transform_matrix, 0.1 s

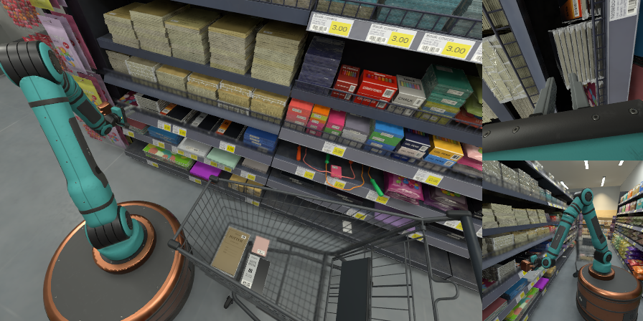R 628 493 647, 97 13 -18, -18 -3 -98, 22. Base. Camera -10 -597 1497, 57 29 -76, 50 -87 4
matrix: 0.132 -0.180 0.975 0.628 -0.991 -0.027 0.130 0.493 0.003 -0.983 -0.182 0.647; gripper: 0.022
base: 0.000 0.000 0.000

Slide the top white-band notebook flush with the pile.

matrix: 0.131 -0.191 0.973 0.625 -0.991 -0.028 0.128 0.492 0.003 -0.981 -0.193 0.648
